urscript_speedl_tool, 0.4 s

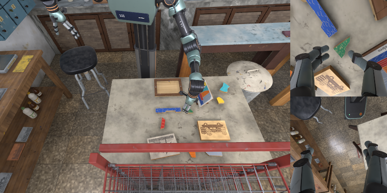R -526 542 862, 0 100 0, 96 0 -29, 126, tips 0 -75 146, 12 74 147, -12 74 147. L 254 901 511, 0 100 0, 60 0 80, 48, tips 0 33 145, 12 -32 146, -12 -32 146. Base. Camera 968, -4 83 56, 100 5 0

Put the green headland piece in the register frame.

speedl(in_tool([0.000, -0.001, 0.000, 0.00, 0.00, 0.00]), a=5) # right
rq_move(0) # right
set_thumb([0.000, 0.000, 0.000]) # right
set_index([0.000, 0.000, 0.000]) # right
set_middle([0.000, 0.000, 0.000]) # right
speedl(in_tool([-0.022, 0.014, 0.015, 0.00, 0.01, 0.08]), a=5) # left
rq_move(158) # left
set_thumb([0.000, 0.000, 0.000]) # left
set_index([0.000, 0.000, 0.000]) # left
set_middle([0.000, 0.000, 0.000]) # left
set_base([0.000, 0.000, 0.000])
